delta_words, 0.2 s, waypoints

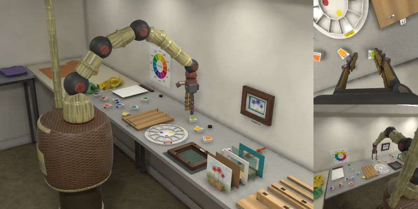R 205 925 2143, 1 100 0, -22 0 98, 56. Base. Camera 1846, 0 38 92, 100 0 0

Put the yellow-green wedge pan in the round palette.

R right 14 down 1 away 2 cw 1 B500500500
